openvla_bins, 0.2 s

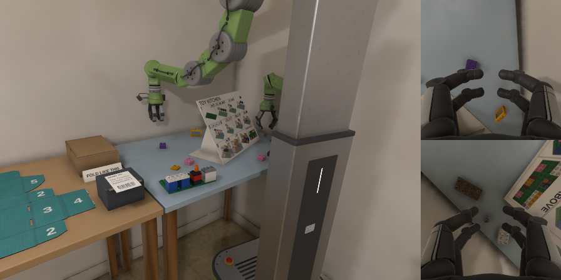R 317 -80 1418, -4 94 33, -100 -2 -6, 42, tips 18 -29 147, 18 29 147, -18 29 147, -18 -29 146. L -275 -96 1267, -3 94 33, -42 -31 85, 23, tips 19 19 130, 18 -20 130, -18 -19 131, -18 19 131. Base. Camera 467, 3 -94 -34

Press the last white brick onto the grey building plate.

117 120 160 128 137 130 85 128 128 128 128 128 128 128 128 128 128 128 128 128 128 128 128 128 128 46 128 128 128 128 128 128 128 128 128 128 128 128 128 128 128
